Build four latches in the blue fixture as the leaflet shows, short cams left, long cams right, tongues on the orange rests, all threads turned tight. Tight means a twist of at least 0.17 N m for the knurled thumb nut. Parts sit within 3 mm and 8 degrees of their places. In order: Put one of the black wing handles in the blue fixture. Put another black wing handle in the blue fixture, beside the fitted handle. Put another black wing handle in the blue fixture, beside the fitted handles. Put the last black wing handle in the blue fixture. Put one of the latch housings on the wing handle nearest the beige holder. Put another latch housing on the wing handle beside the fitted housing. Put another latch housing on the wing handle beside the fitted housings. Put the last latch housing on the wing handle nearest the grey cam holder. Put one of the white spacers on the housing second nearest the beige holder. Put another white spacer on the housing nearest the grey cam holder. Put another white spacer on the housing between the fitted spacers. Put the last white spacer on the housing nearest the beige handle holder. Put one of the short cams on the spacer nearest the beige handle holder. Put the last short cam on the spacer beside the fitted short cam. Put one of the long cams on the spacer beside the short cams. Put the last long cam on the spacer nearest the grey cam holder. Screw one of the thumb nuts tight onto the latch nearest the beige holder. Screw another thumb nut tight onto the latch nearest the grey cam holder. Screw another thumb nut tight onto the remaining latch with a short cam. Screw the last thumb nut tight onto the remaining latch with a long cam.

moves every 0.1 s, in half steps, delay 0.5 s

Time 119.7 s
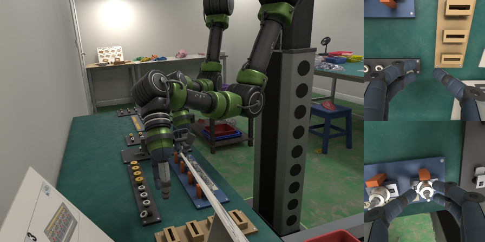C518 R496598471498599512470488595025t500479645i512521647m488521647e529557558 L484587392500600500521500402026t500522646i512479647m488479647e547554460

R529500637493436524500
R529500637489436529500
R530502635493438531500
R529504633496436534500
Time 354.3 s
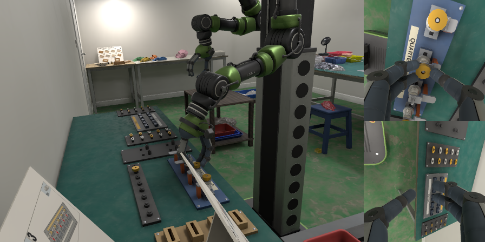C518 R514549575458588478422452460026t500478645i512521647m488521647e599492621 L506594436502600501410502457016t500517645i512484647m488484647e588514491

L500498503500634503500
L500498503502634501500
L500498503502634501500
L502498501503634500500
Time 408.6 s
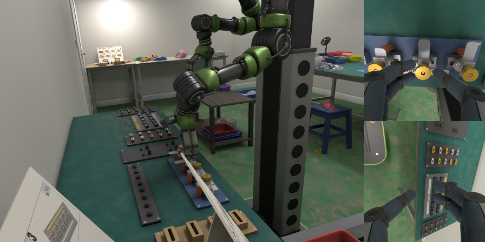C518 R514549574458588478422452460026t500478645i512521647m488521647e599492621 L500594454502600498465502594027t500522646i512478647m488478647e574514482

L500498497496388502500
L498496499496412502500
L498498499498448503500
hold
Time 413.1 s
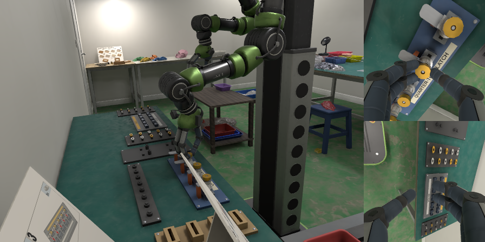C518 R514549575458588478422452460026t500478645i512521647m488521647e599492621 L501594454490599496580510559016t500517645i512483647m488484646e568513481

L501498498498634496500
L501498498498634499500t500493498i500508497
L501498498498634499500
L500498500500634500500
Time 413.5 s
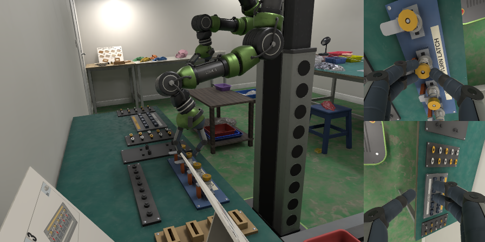C518 R514549575458588478422452460026t500478645i512521647m488521647e599492621 L501594454493600500599506485016t500516645i512483647m488484647e566513482

L500500500499634502500
L500500500499634502500
L500498500500632503500
L499498502500628503500
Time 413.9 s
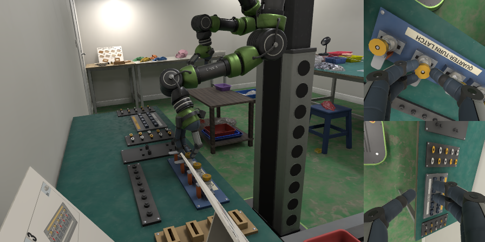C518 R514549575458588478422452460026t500478645i512521647m488521647e599492621 L500594454499600502550502414016t500517645i512483647m488484646e574514486

L499498502500618503500
L499500502500606503500
L497498500499578504500
L500498500499546504500
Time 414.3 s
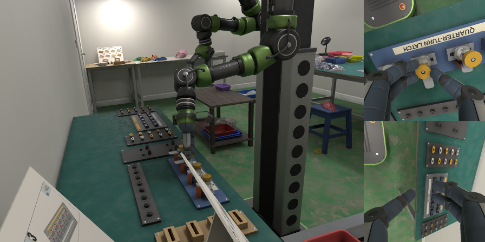C518 R514549575458588478422452460026t500478645i512521647m488521647e599492621 L500594454501600502484502401016t500517645i512483646m488484646e583514488

L500498500
hold
hold
hold
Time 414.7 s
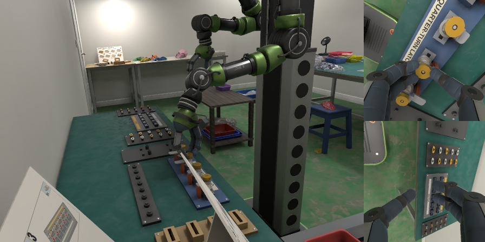C518 R514549575458588478422452460026t500478645i512521647m488521647e599492621 L500594454503600501423503436016t500517645i512484646m488484646e591514490

Lt500494498i500505499m500504499
L500498500501492498500t500498500i500501500m500501500
L503498500501464498500t500501500i500499500m500499500
L503498500501432498500t500502500i500498500m500498500
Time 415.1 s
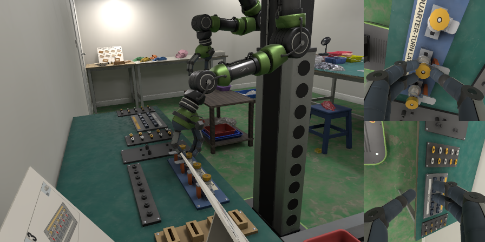C518 R514549575458588478422452460026t500478645i512521647m488521647e599492621 L500594454502600500412501453016t500517645i512484646m488484646e592514491

L503498500500400500500t500504500i500497500m500497500
L501498498499380502500i500496500m500496500
L500498497497366500500t500503500i500497500
L500498497497360500500
L500498497498358499500
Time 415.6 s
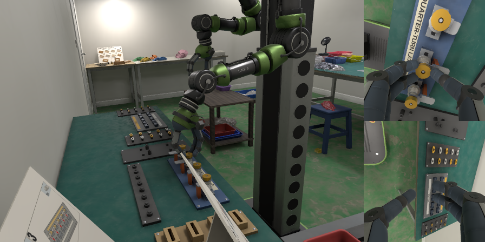C518 R514549575458588478422452460026t500478645i512521647m488521647e599492621 L500594454502600501415502447018t500518646i512483647m488483647e592514491

L503500500498356499500
L502500501500356497500
L503500502500356497500
L503498502500358500500
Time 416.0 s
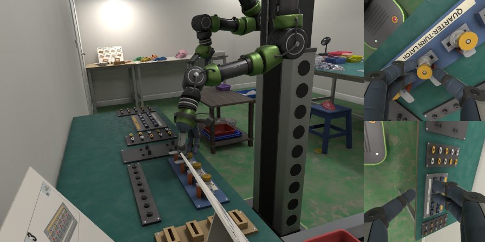C518 R514549575458588478422452460026t500478645i512521647m488521647e599492621 L501594454501600503463503407025t500522646i512479647m488480647e587514489

L505498503500358503500
L504498505503358510500
L505500506503356517500
L504500505504356515500
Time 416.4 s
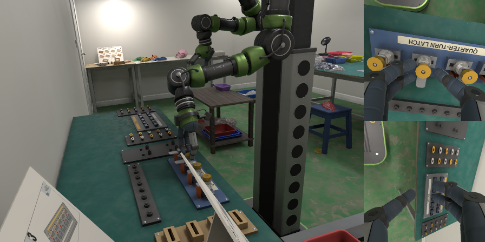C518 R514549575458588478422452460026t500478645i512521647m488521647e599492621 L501594454498600502544502410027t500523646i512478647m488479647e575514486

L505498503508358510500
L499498502510358500500
L499498502514358490500
L497498500514358488500
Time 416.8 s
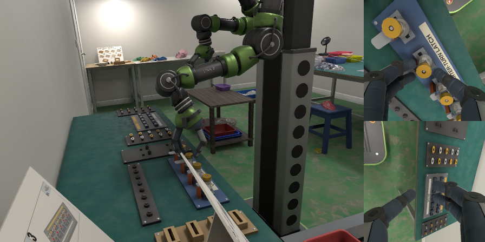C518 R514549575458588478422452460026t500478645i512521647m488521647e599492621 L501594454495600499596505473027t500523646i512478647m488479647e566513483

L497498500511358491500
L499498502508358496500
L499498502504356498500
L502498501502356501500
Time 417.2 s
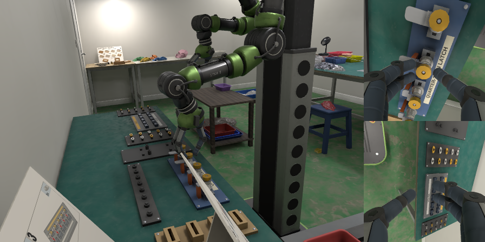C518 R514549575458588478422452460026t500478645i512521647m488521647e599492621 L501594454490599495584511553027t500523646i512478647m488479647e568513481

L502498501500356500500
L500500500499358502500
L498500499499358502500
L498500499499362502500
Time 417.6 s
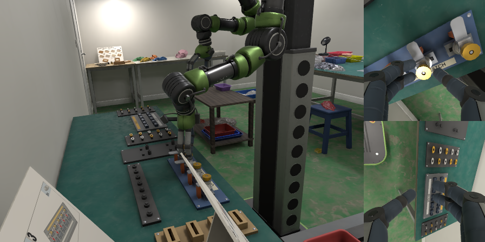C518 R514549574458588478422452460026t500478645i512521647m488521647e599492621 L500594454500600497517503599027t500523646i512478647m488479647e569513480

L501498498498368503500
L501498498496378502500
L500498497496388502500
L497498498496414502500
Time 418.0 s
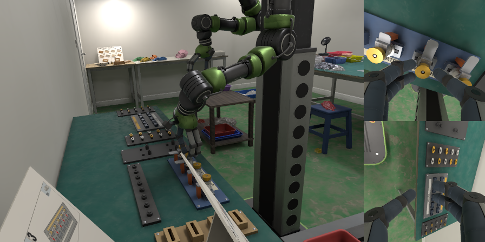C518 R514549575458588478422452460026t500478645i512521647m488521647e599492621 L500594454503600499437503578027t500523646i512478647m488479647e580514486

L498498499498448503500
hold
hold
L500500500
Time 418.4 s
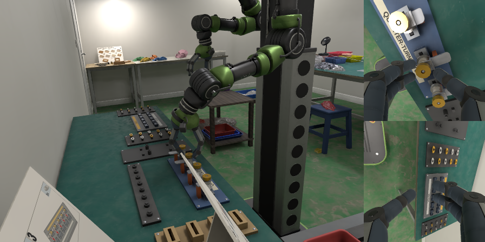C518 R514549575458588478422452460026t500478645i512521647m488521647e599492621 L500594454503600501401503511027t500523646i512478647m488479647e589514491

hold
Lt500495500i500505500m500505500
Lt500494500i500506500m500506500
hold
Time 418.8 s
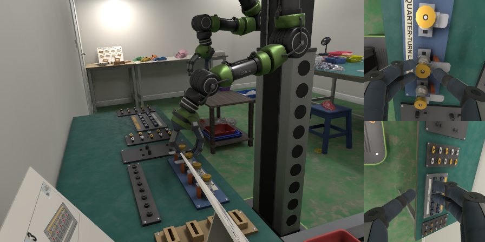C518 R514549575458588478422452460026t500478645i512521647m488521647e599492621 L500594454502600501404502472027t500523646i512478647m488479647e592514492

Lt500494500i500506500m500506500
Lt500495498i500504498m500504498
Lt500488495i500510496m500510496
Lt500481490i500516493m500516493
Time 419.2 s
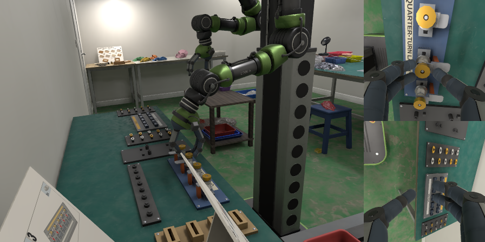C518 R514549575458588478422452460026t500478645i512521647m488521647e599492621 L500594454502600501404502472023t500521646i512480647m488481647e592514492

Lt500480490i500517493m500516493
Lt500480491i500518493m500517493
hold
Lt500482492
hold
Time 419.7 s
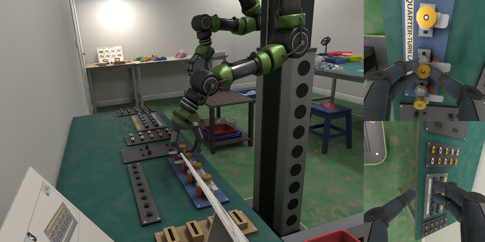C518 R514549575458588478422452460026t500478645i512521647m488521647e599492621 L500594454502600501404502472016t500516645i512484647m488484647e592514492

L502498501500504500500
L502500501500530500500
L503500502500560500500
L500500503500592500500
L499500502500610500500
L499500502502622501500
L499500502502628501500
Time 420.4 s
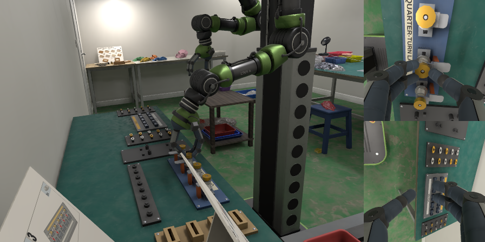C518 R514549575458588478422452460026t500478645i512521647m488521647e599492621 L500594454502600501404502474014t500515644i512483647m488485646e592514492

L499500502502634501500
L502498501502636501500
L502498501502636501500
L503498500503634500500
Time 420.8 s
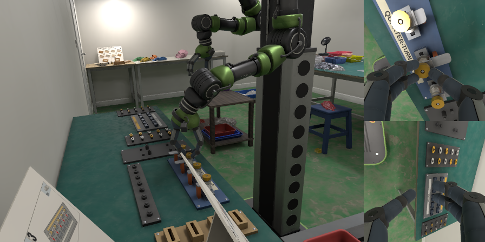C518 R514549575458588478422452460026t500478645i512521647m488521647e599492621 L500594454503600499403503525014t500515644i512483647m488485646e589514491

L503500500501634498500
L503500500501634498500
L504500501496634502500
L506500502490634508500i500519492
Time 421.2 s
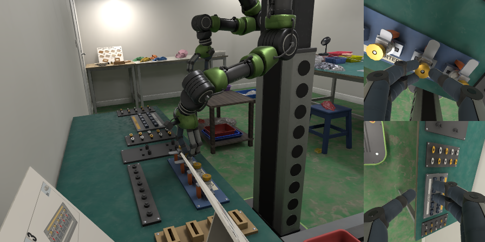C518 R514549575458588478422452460026t500478645i512521647m488521647e599492621 L500594455501600498448502586014t500515644i512483647m488485646e580514486

L507500500488634511500
L506500499486636510500
L504498498487636501500
L501498496490636493500
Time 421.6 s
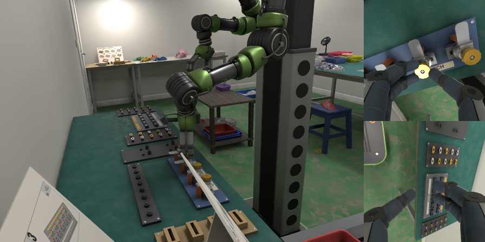C518 R514549574458588478422452460026t500478645i512521647m488521647e599492621 L500594455498600498524502597014t500515644i512483647m488485646e570513480

L499498494493634485500
L497498493498634482500
L496498495497636483500
L498498496497636490500
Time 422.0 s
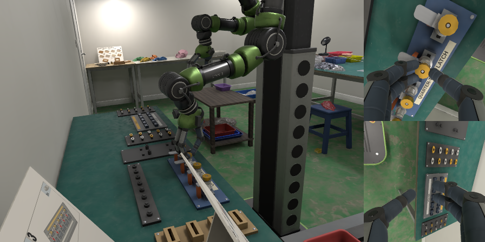C518 R514549575458588478422452460026t500478645i512521647m488521647e599492621 L501594455489599497585511551014t500515644i512483647m488485646e568513481

L500498497497636498500
L501498496497636500500
L501498496497636500500
L500500497497636500500
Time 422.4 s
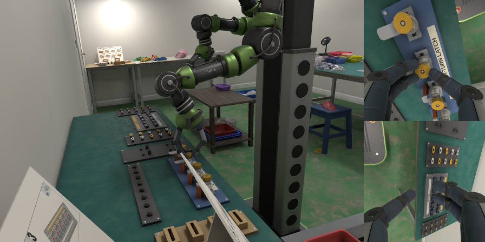C518 R514549574458588478422452460026t500478645i512521647m488521647e599492621 L501594454495600501597505476014t500515644i512483647m488485646e566513482

L498498499498636503500
L498498499498636503500
L500498500498632503500
L498498499498628503500
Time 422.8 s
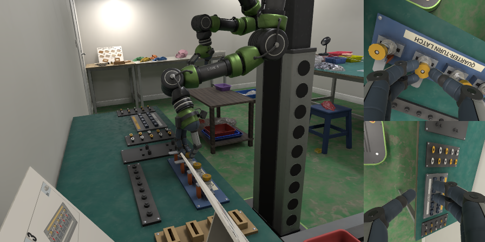C518 R514549575458588478422452460026t500478645i512521647m488521647e599492621 L501594454500600503551503414014t500515644i512483647m488485646e571514485

L500498500499620504500
L497498500499610504500
L497498500499582504500
hold
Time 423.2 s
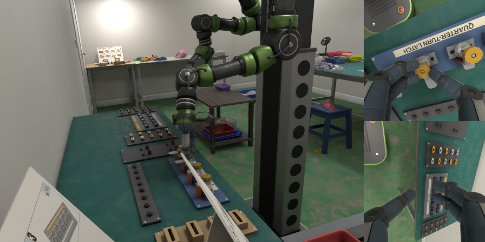C518 R514549575458588478422452460026t500478645i512521647m488521647e599492621 L500594454502600503475503403014t500515644i512483647m488485646e583514488

hold
L498498499500506503500
hold
L501498498t500483493i500520491
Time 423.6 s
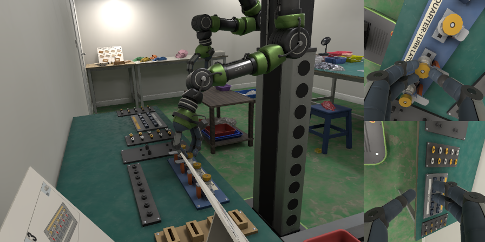C518 R514549575458588478422452460026t500478645i512521647m488521647e599492621 L500594454503600502419504441014t500515644i512483647m488485646e591514490

hold
hold
L500498500500498500500t500487495i500514495m500511496
Lt500496499i500504499m500503499
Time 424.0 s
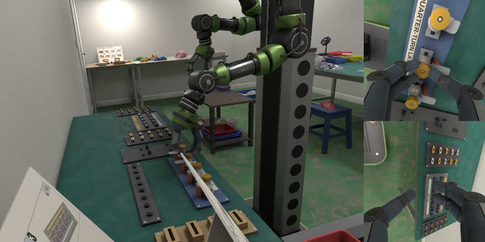C518 R514549575458588478422452460026t500478645i512521647m488521647e599492621 L500594454502600501412502452014t500515644i512483647m488485646e592514491

L500498500500496500500t500501500i500499500m500499500
L500498500500492500500t500502500i500498500m500498500
L502498501500468500500t500503500i500497500m500497500
L503498500498438499500t500503500i500496500m500496500
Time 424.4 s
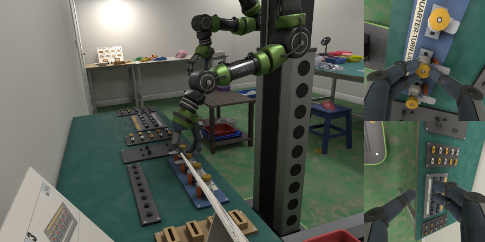C518 R514549575458588478422452460026t500478645i512521647m488521647e599492621 L500594454502600501412502452014t500516645i512484646m488486646e592514491

L503498500498408499500
L501498498497390500500
L500500497497380500500m500498500
L500500497497376500500t500501500
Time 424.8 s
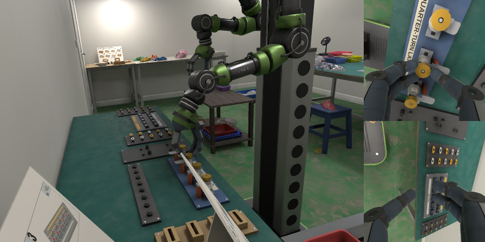C518 R514549575458588478422452460026t500478645i512521647m488521647e599492621 L500594454502600501414502449019t500518645i512481647m488483647e592514491

L501498498499372502500
L501498498500374500500t500502500m500499500
L503498500498384499500
L502500501500398497500
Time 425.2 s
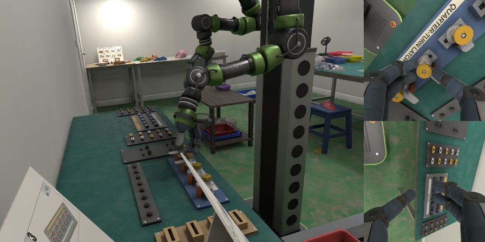C518 R514549575458588478422452460026t500478645i512521647m488521647e599492621 L501594454502600502451503413025t500521645i512478647m488480647e589514490

L503500502500430497500
L502498501
hold
hold
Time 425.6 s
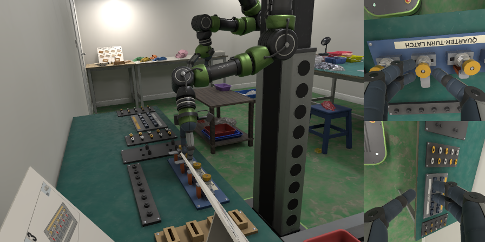C518 R514549575458588478422452460026t500478645i512521647m488521647e599492621 L501594453499600502530502405027t500522645i512478647m488479647e577514487

hold
Lt500497500i500504500m500504500
Lt500495500i500506500m500505500
Lm500505500
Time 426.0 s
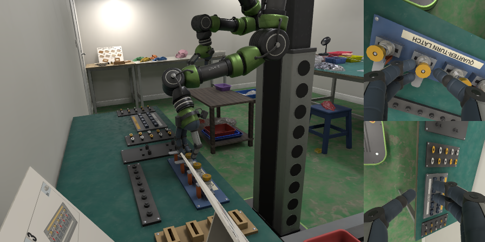C518 R514549575458588478422452460026t500478645i512521647m488521647e599492621 L501594454499600501557501418028t500523645i512478647m488478647e572514485

Lt500495500i500506500m500505500
Lt500495500i500502499m500505500
Lt500499500i500502499m500501500
Lt500493497i500508497m500506498
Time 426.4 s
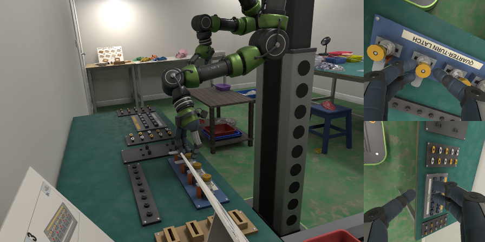C518 R514549575458588478422452460026t500478645i512521647m488521647e599492621 L501594454499600501557501418025t500522645i512479647m488480647e572514485

Lt500485493i500514495m500511495
Lm500512495
Li500513495
Lt500489496m500509497
Lt500493498i500509497m500506498
L503504500500502500500m500507498
L503506500502516501500t500491497i500510496m500507497
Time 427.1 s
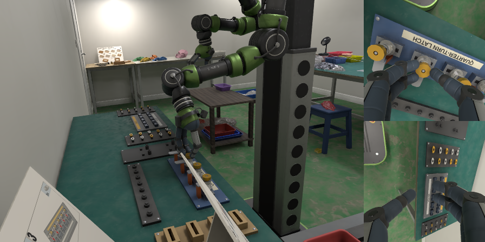C518 R514549575458588478422452460026t500478645i512521647m488521647e599492621 L501594454499600501557501418015t500516645i512484647m488485647e572514485

L503506500502536501500i500511496m500508497
L502508501502558501500t500490496
L500508500500574500500t500489495i500512495m500509496
L500508500500582500500
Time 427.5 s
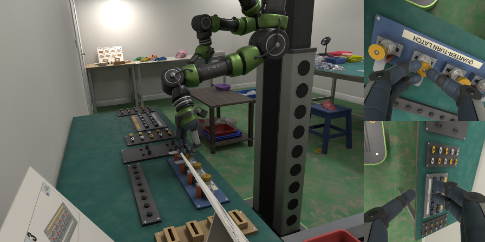C518 R514549575458588478422452460026t500478645i512521647m488521647e599492621 L501593454499600501557501418007t500512643i512487646m488488645e572514485

L500508500500584500500t500487494i500513494m500510495
L500508500502586501500
L500508500502586501500t500486493i500514494m500512495
L500508500500586500500
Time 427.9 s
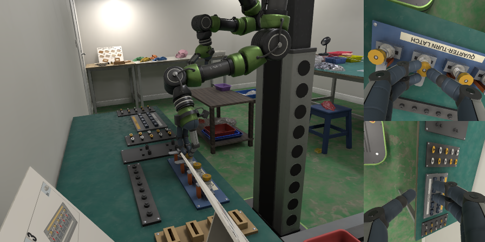C518 R514549575458588478422452460026t500478645i512521647m488521647e599492621 L501593453499600501543502410007t500512643i512487646m488489645e575514486

L499508502500586500500
L497506500500580500500
L498506499502568501500
L498506499499546502500
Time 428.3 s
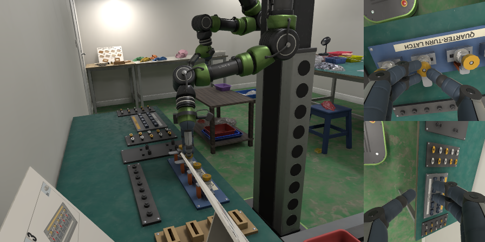C518 R514549575458588478422452460026t500478645i512521647m488521647e599492621 L500593454500600502497502400007t500512643i512487646m488488645e582514488

L498506499499526502500
hold
hold
hold
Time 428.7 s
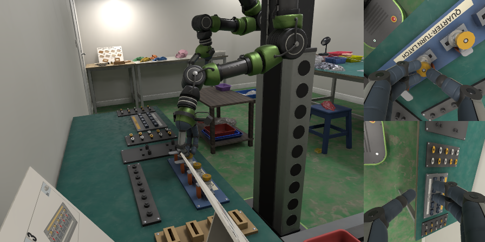C518 R514549575458588478422452460026t500478645i512521647m488521647e599492621 L500593454501600501450502413007t500511642i512487646m488488645e589514489

L498500499500500500500
hold
hold
hold
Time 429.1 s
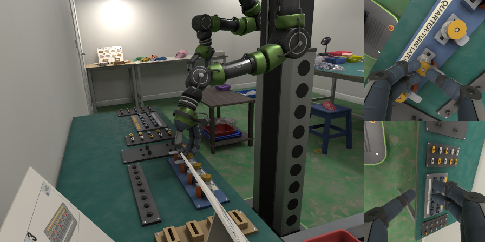C518 R514549575458588478422452460026t500478645i512521647m488521647e599492621 L500593454501600501434501425007t500511642i512486646m488488645e591514490

L500500500500500500500
hold
hold
hold
hold
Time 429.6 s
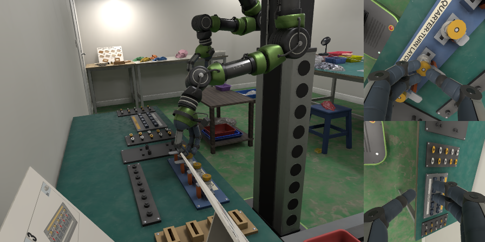C518 R514549575458588478422452460026t500478645i512521647m488521647e599492621 L500593454501600501434501425007t500511642i512486646m488489645e591514490

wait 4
L500504500t500487495i500515494m500511495
L501508498500498500500t500495499i500508497m500504498
Lt500506502i500497499m500494500
L501508498503492500500t500512503i500493500m500490501
L503508500503468500500t500514504i500492501m500489502
L503506500501438498500t500516504i500493501m500492501
L501504498500410500500t500513503i500497501m500497501
L500498497498392499500t500502500
L501498498498392499500t500498500
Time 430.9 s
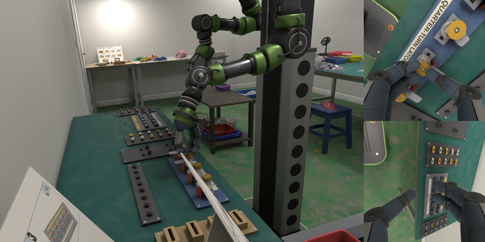C518 R514549575457588478422452460026t500478645i512521647m488521647e599492621 L500593454501600501435501424008t500511642i512484646m488487645e591514490

L503498500498406499500i500501500m500501500
L503498500498438499500t500497500
L503498500498468499500
hold
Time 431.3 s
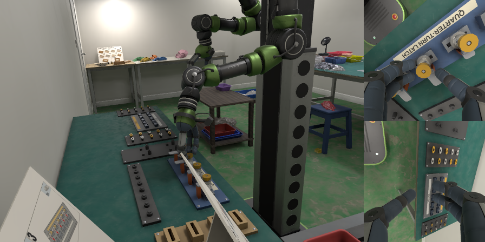C518 R514549574458588478422452460026t500478645i512521647m488521647e599492621 L500594454500600502467502406033t500527646i512477647m488477647e588514489

hold
hold
Lt500495500i500505500m500505500
Lt500494500i500506500m500506500
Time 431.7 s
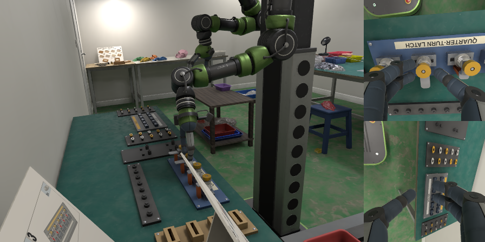C518 R514549575458588478422452460026t500478645i512521647m488521647e599492621 L501594454499600502516502401029t500524646i512478647m488478647e580514487

Lt500494500i500506500m500506500
Lt500494500i500506500m500506500
Lt500499499i500501499m500506499
Lt500491496i500507497m500507497
Lt500483493i500513495m500512495
